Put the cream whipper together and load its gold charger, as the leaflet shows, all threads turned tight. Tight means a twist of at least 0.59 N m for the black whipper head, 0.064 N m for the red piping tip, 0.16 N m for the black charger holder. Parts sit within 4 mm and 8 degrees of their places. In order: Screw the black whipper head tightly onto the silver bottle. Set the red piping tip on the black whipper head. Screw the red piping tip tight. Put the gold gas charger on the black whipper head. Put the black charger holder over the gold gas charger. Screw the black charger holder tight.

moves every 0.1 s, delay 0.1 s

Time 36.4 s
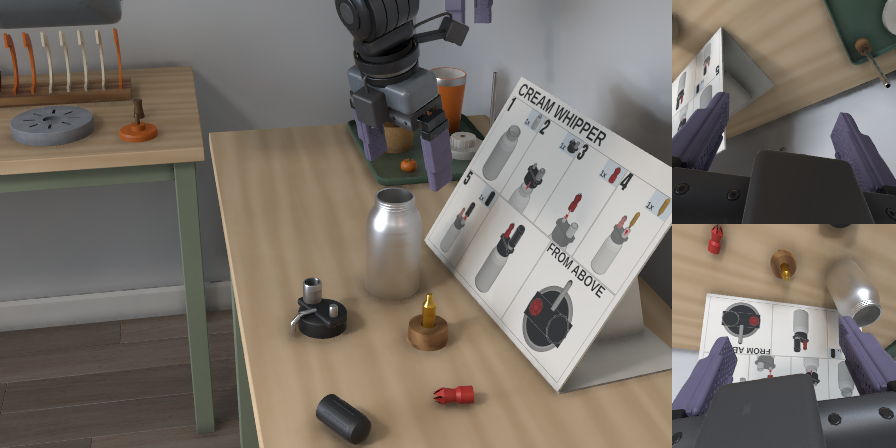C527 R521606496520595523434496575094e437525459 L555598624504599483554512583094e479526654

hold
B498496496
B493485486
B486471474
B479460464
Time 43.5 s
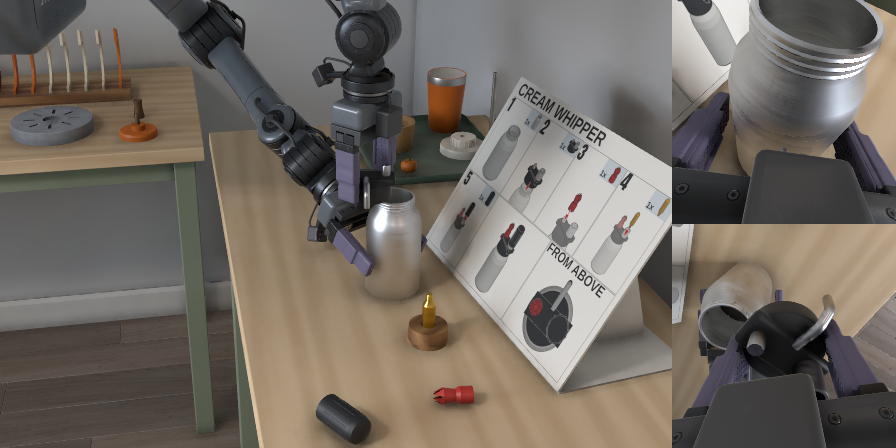C527 R512630536500600500444500417067e473531481 L522662542559541430424500436089e445610654

R520500521500481500500e503471545 L500500501500500500460
R518506518500483499500e499465551 L500500500500500500460
R515510512500486499500e497475544 L500500500500500500490
R508507505500492500500e498490524 L500500500500500500490
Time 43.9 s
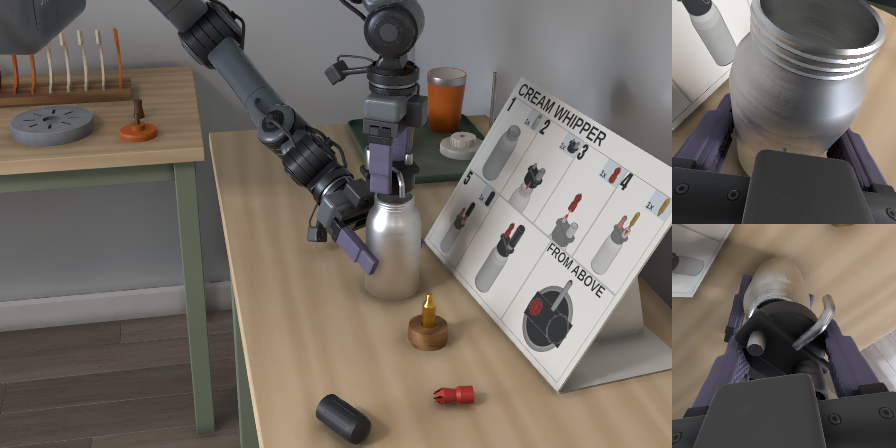C527 R520633544500600500468500405067e474520501 L522662542559540430424500436080e445610654

L500500500500500500490
R500500500
hold
hold
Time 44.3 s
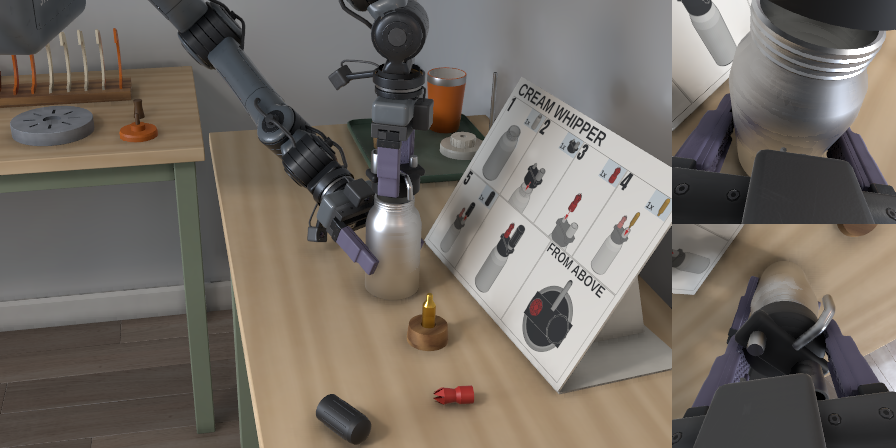C527 R521633545500600500470500405067e474519503 L522662542559540430424500436080e445610654

hold
R500503499
R499506499
R499508500
R500509500
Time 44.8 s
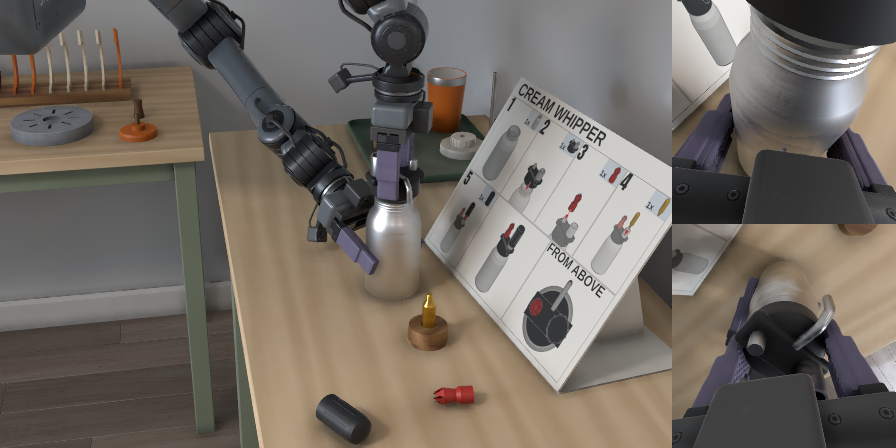C527 R520635544500600500470500405067e474521503 L522662542559540430424500436080e445610654

R500507500
R500505500
hold
hold
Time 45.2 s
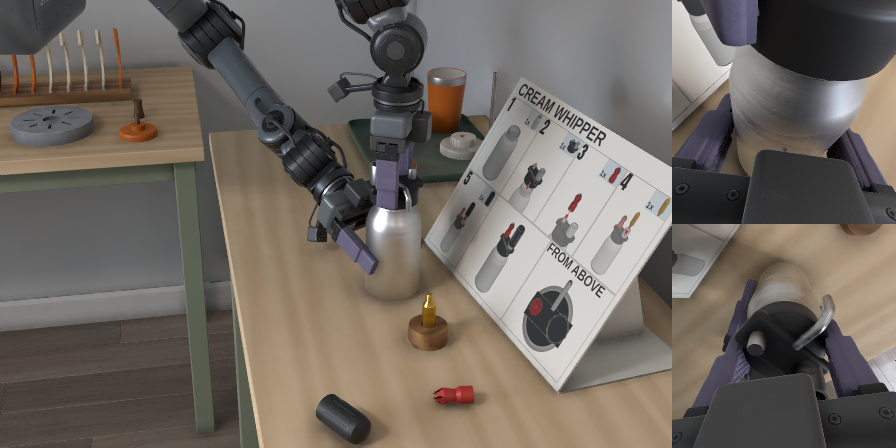C527 R520637544500600500470500405067e474522503 L522662542559541430424500435080e445609654

hold
R500502500500523499500
R499502500500546499500
R500502500500555500500
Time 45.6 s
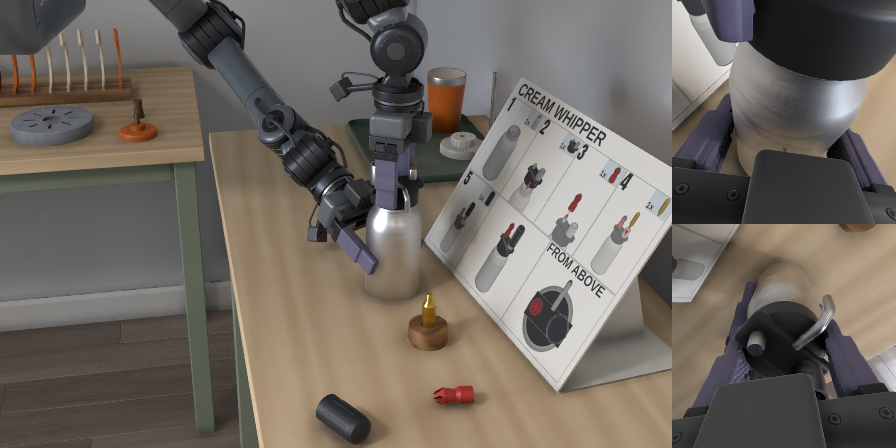C527 R520637544500600500448500415067e475525500 L522662542559541430424500436080e445610654

R500502501500556500500e504523484
R499502500500556500500
R499502500500556500500
R500502500500556500500
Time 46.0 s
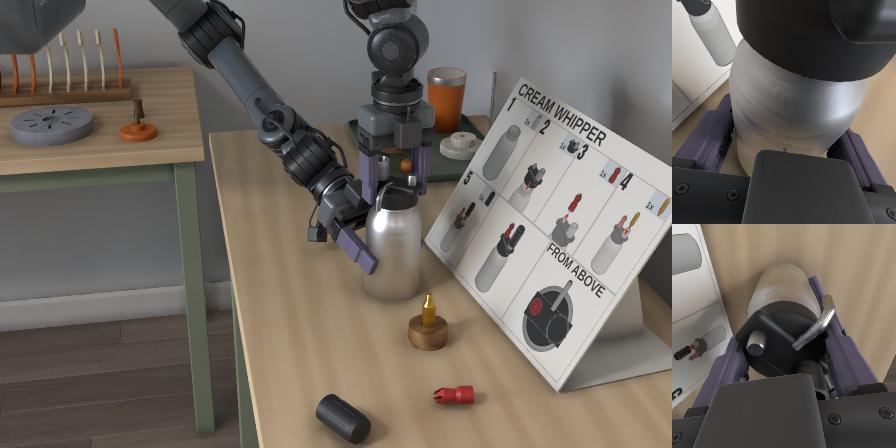C527 R520638544500600500402500481067e476533495 L522662542559540430423500436080e445609654

R499502500500556500500
R499502500500556500500
R499502500500556500500e501512494
R499502500501556500500
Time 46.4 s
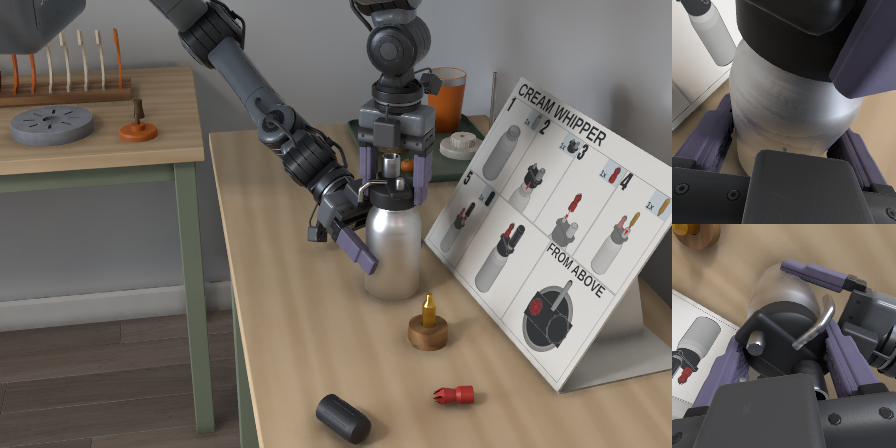C527 R521638544500600500421500561067e477539492 L522662542559540430423500436080e445609653

R499502500500556500500e500510497
R499502500500556500500e500506498
R499502500500556500500e500503499
R499502500500556500500e500498501
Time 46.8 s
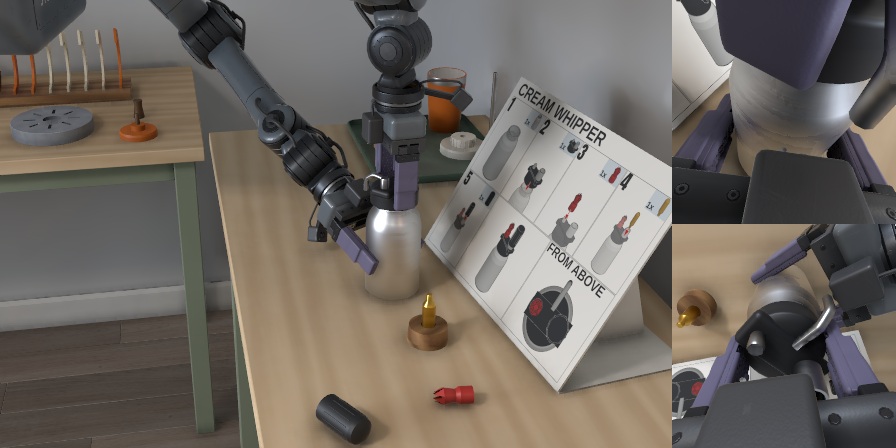C527 R521638544500600500493500600067e477542492 L522662542559540430423500436080e445610654

R499502501500555500500e501499499
R499502501500555500500e500500501
R499502501500556500500e500501501
R499502501500556499500e500504498
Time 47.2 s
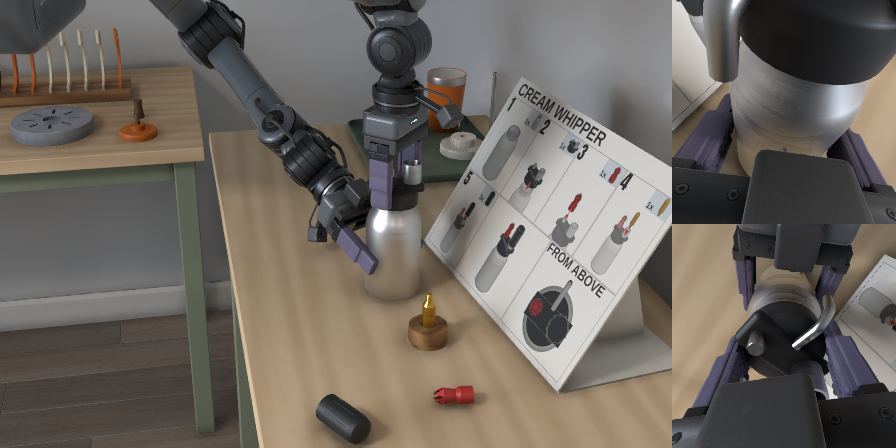C527 R521638544500600500570500571067e477542492 L522662542559540430423500436080e445609654

R499502501500555500500e500502500
R499502500500555500500e500501500
R499502501500555499500e500501499
R499502501500556500500e500499501
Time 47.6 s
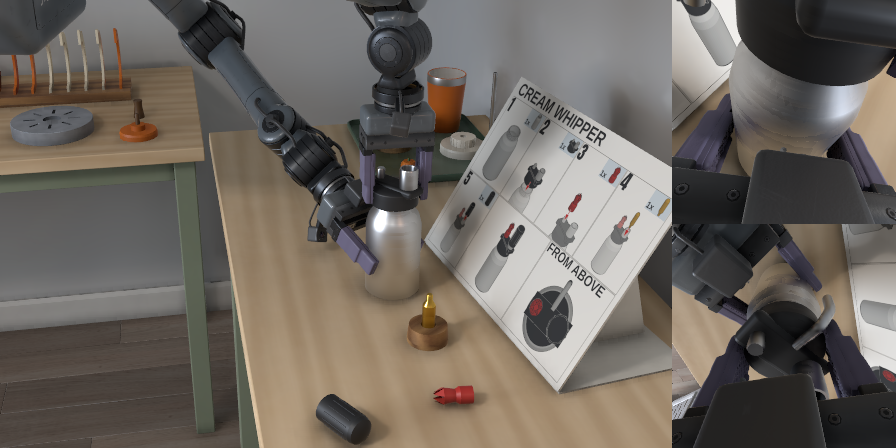C527 R520638544500600500600500495067e477542491 L522662542559540430423500436080e445609654

R500502501500556500500e501500500
R499502501500555499500e500501499
R500502500500555500500e500504499
R500502500500555500500e500500501
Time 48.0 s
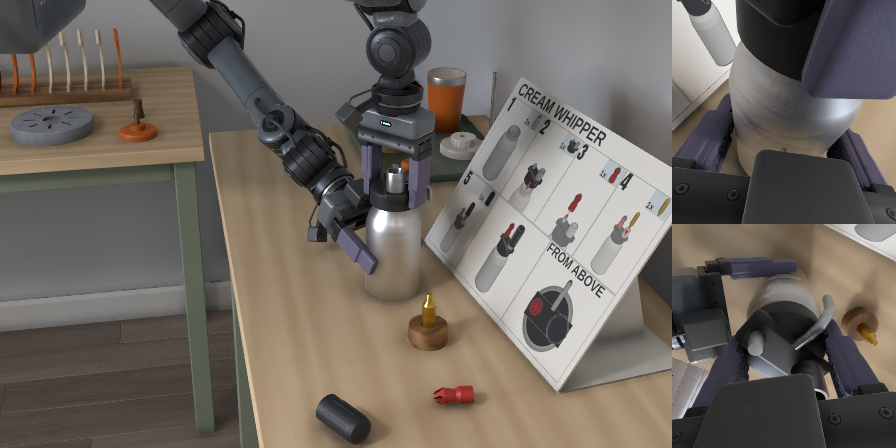C527 R520638544500600500563500422067e477543491 L522662542559540430423500436080e445610654

R499502501500556500500
R500502500500556500500e499509498
R500502500500551500527
R500502500500532500500
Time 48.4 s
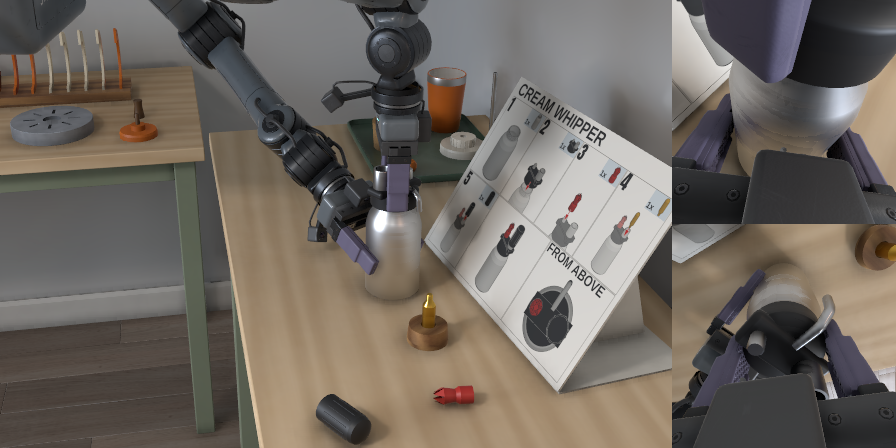C527 R520638544500600500485500401067e477545491 L522662542559540430423500436080e445609654

hold
R500502500500502500500
hold
hold
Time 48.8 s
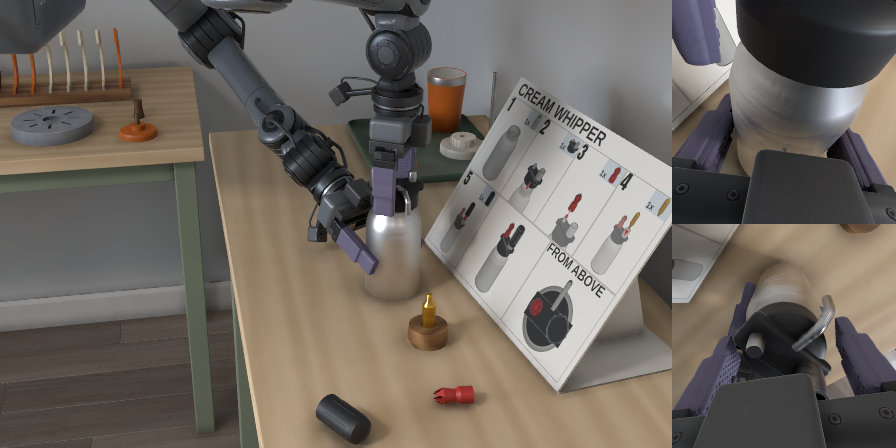C527 R520639544500600500466500406094e477547490 L522662542559540430424500436080e445609654

R500498500500499500500
R499490500500496500500
R500482500500494500500
R500479500500494500500e499482500
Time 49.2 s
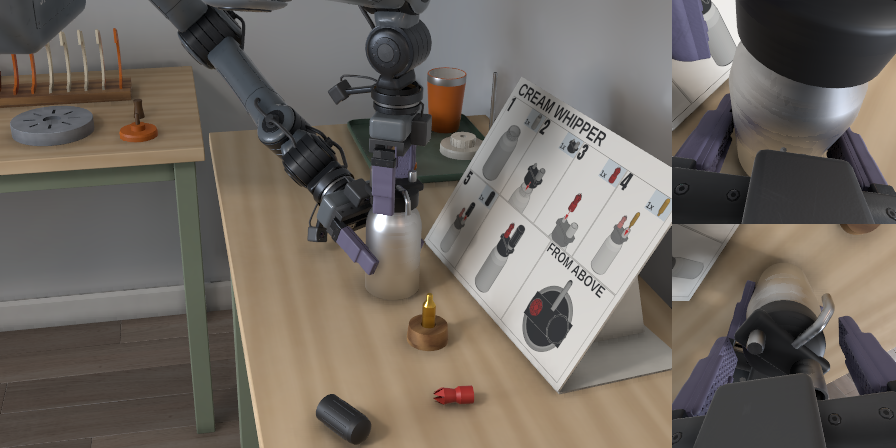C527 R520636544500600500470500405094e477544490 L522662542559540430424500436080e445609654

R500481501500490500500e499476501
R500489501500472500500e499479503
R500497500499453500500
R500500499499444500500
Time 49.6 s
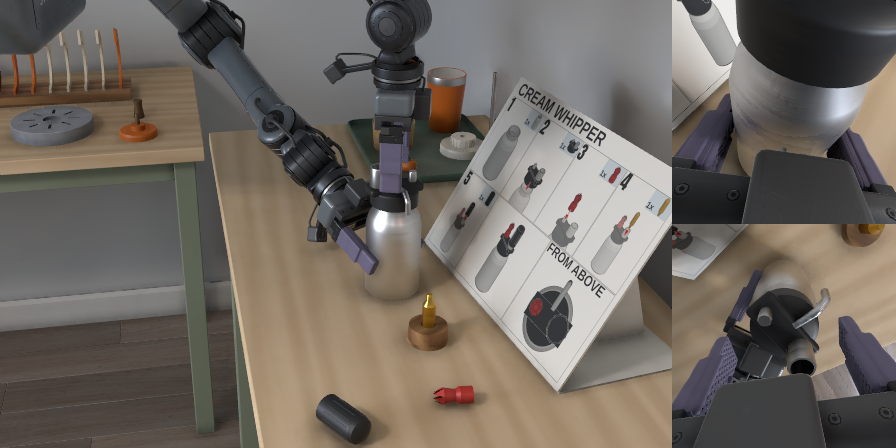C527 R520630544500600500501500400094e476536491 L522662542559540430424500436080e445609654

R500499500500443500500
R500500500500443500500
R500500500500442500500
R500500500500442500500
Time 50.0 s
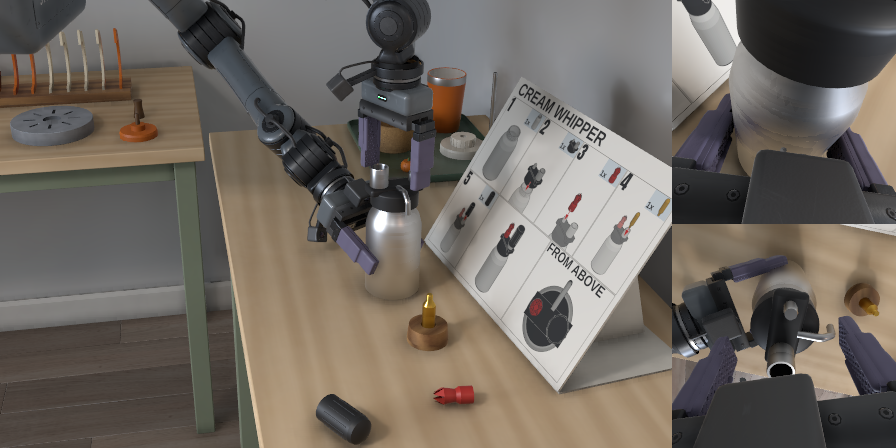C527 R520630544500600500578500437094e476531492 L522662542559540430424500436080e445609654

R500500500500442500500e498484509
R500500500500442500500
R501499500500443500500
R500500500500443500500e499493506
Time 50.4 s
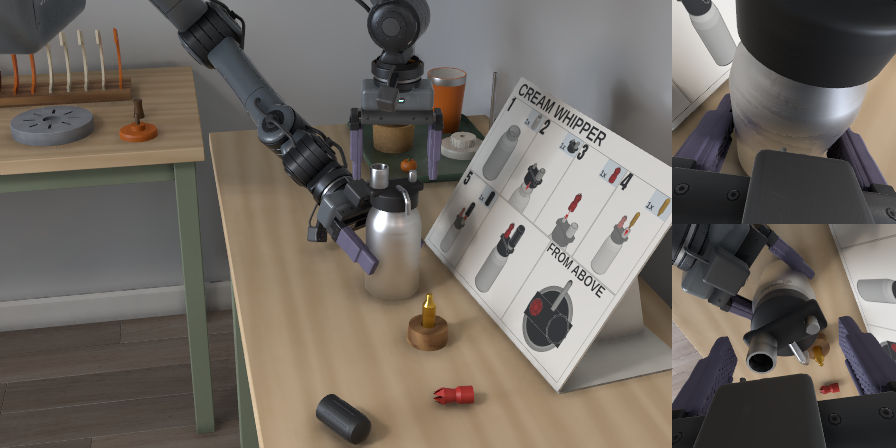C527 R520630544500600500598500520094e475524496 L522662542559540430424500436080e445609654

R500500500500442500500e499495503
R500500500500442500500e500499501
R500499501500443500500e500500500
R500500500500443500500e499497501
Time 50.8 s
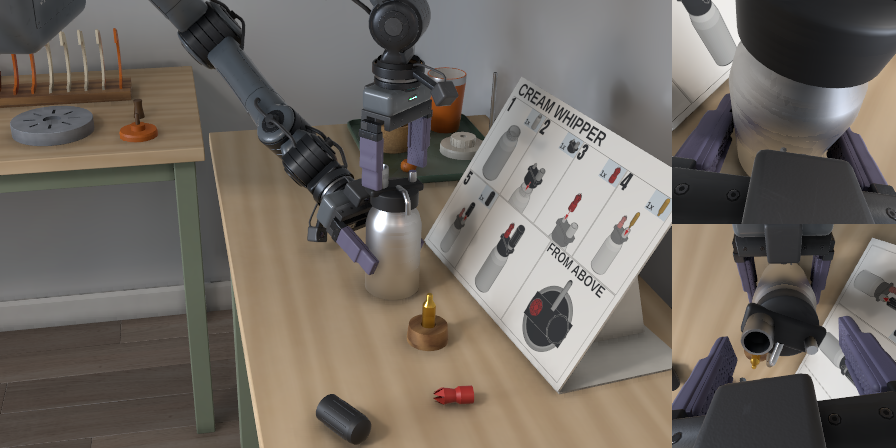C527 R520630544500600500547500588094e475523497 L522662542559540430424500436080e445609654

R500500500500442500500e500500501
R500500500500442500500e500501499
R500500499500443500500e500501499
R500500500500443500500e499497500
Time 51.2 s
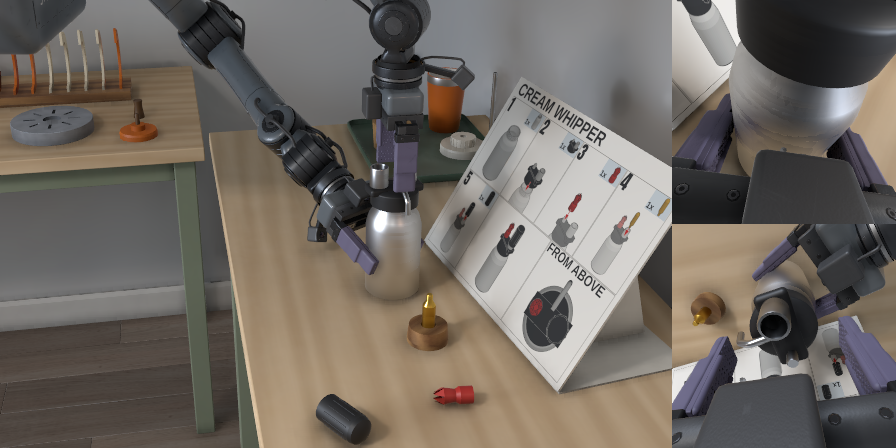C527 R520629544500600500461500592094e474523497 L522662542559540430424500436080e445610654

R500500500500442500500e500499500
R501499500500442500500e500501499
R501501499500443500500e500501499
R500504500500443500500e500500501
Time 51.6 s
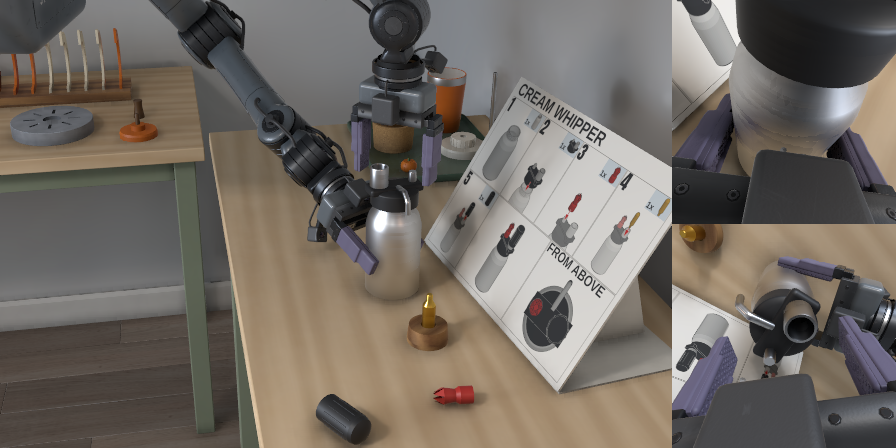C527 R521629544500600500404500529094e474523497 L522662542559540430424500436080e445609654

R500509500500442500500e501503502
R500513500500442500500e503511501
R500515500500442500500
R500515500500442500500
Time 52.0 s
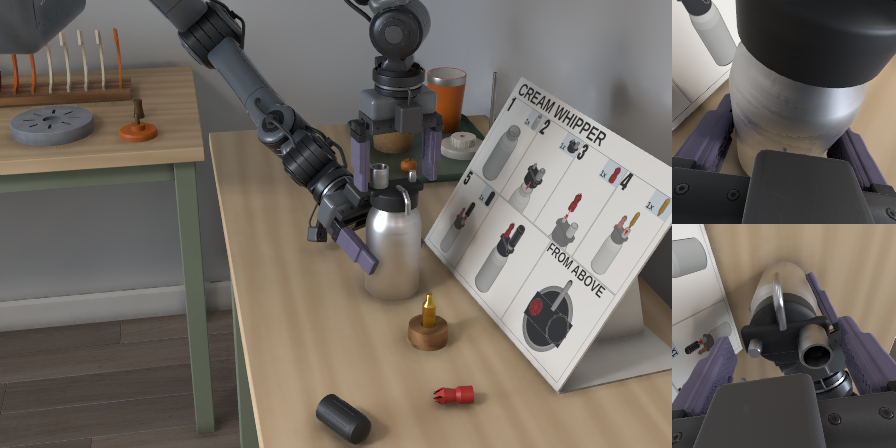C527 R520634544500600500417500445094e475525498 L522662542559540430424500436080e445609654

R500513500500447500461
R500508500500467500500
R500503500
hold
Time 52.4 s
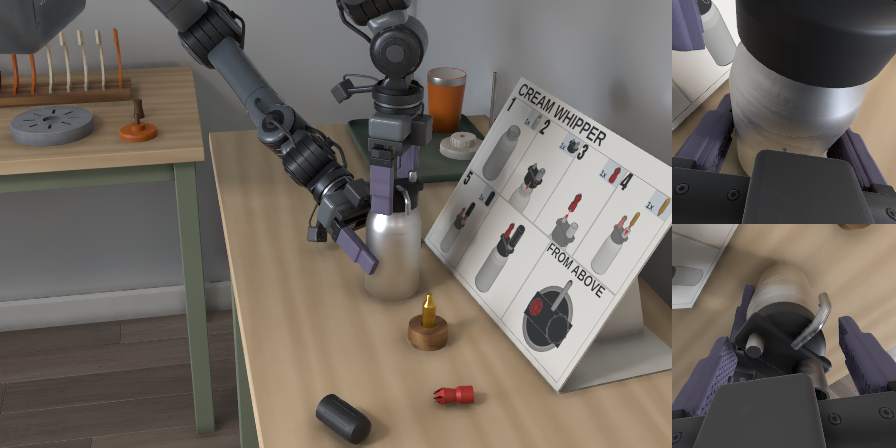C527 R521639544500600500465500406086e475524502 L522662542559540430424500436080e445609654

R500500500500500500500
hold
hold
hold
R500500500500523500500
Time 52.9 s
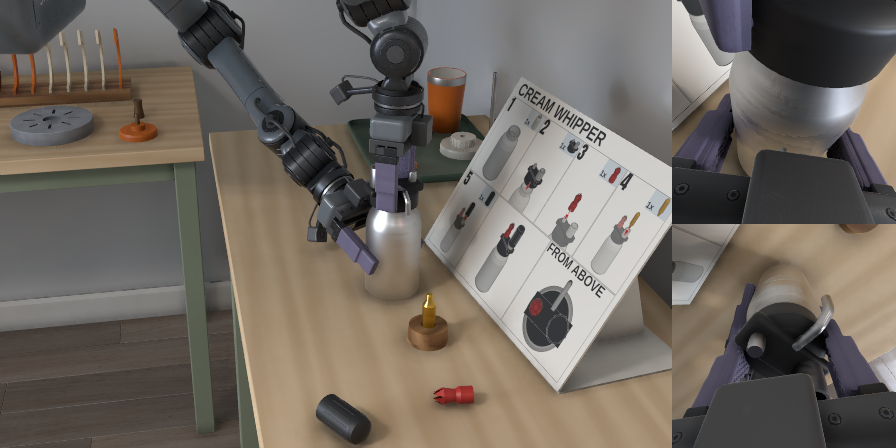C527 R521639544500600500465500406067e475524502 L522662542559540430424500436080e445609654

R500500500500547500500
R500500500500555500500
R500500500500555500500
R500500500500556500500
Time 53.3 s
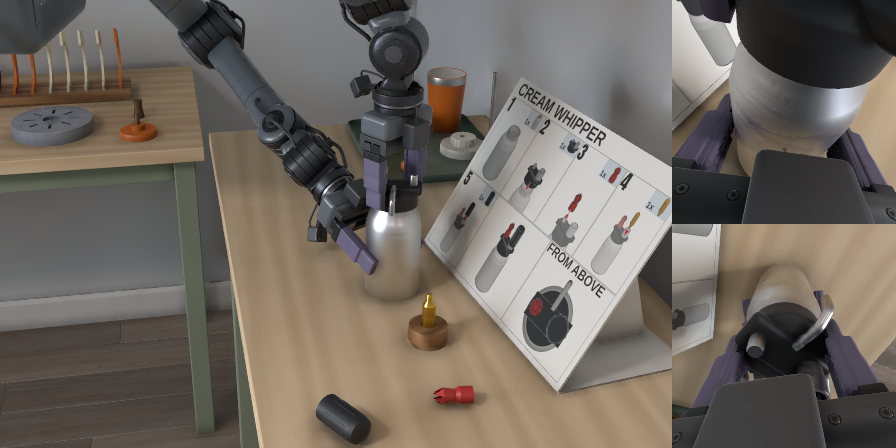C527 R520639544500600500415500448067e476530498 L522662542559540430423500436080e445609654

R500500500500556500500
R501500500500555500500
R501500500500555499500
R501500500500556499500
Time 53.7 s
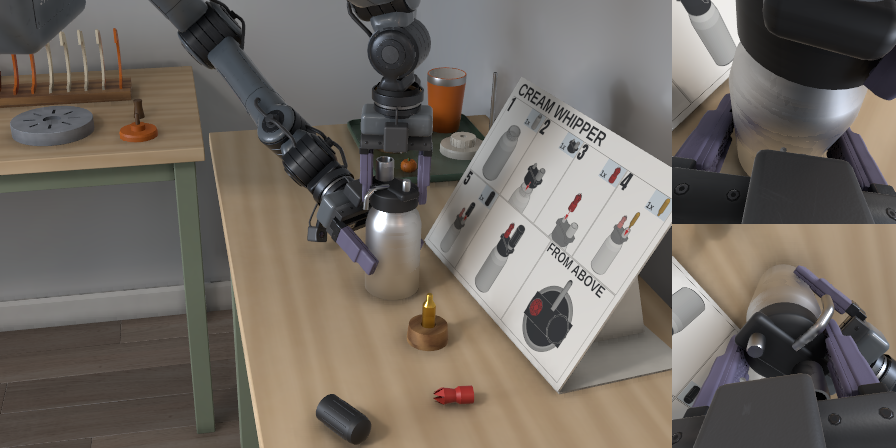C527 R520639544500600500404500529067e477537494 L522662542559540430423500436080e445609654

R501500500500556499500
R501500500500555499500
R501500500500555499500e500506497
R501500500500556499500e500503498
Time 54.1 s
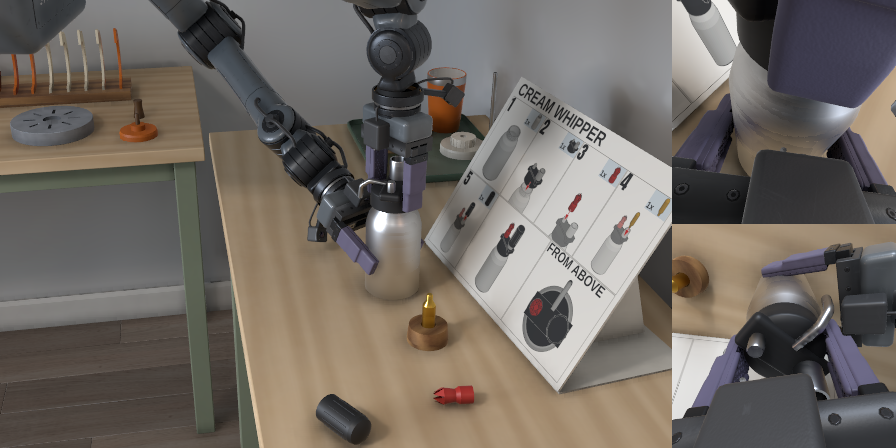C527 R520639544500600500458500591067e477542492 L522662542559541430423500436080e445609654

R501500500500556499500e500499499
R501500500500555499500e500499499
R501500500500555500500e500500500
R501500499500556500500e500500499
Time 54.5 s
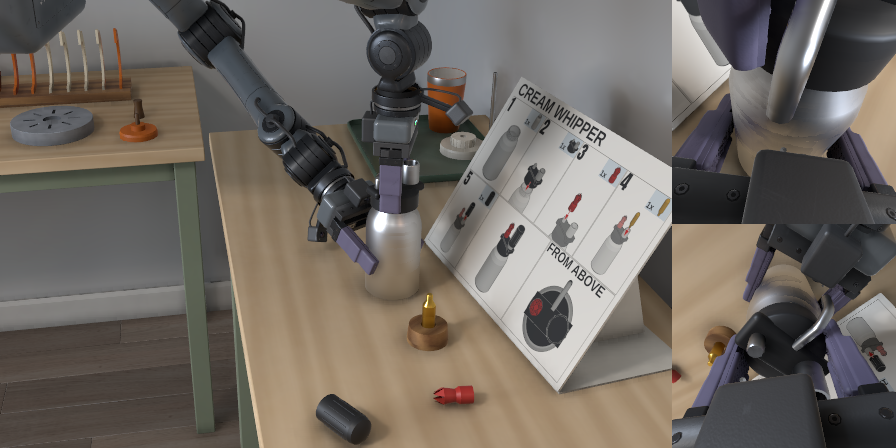C527 R520639544500600500540500591067e477543492 L522662542559540430423500436080e445609654

R500500499499556499500e500500500
R500500499499555499500e500497501
R501500499500555500500e500499500
R501500499500556500500e499500501
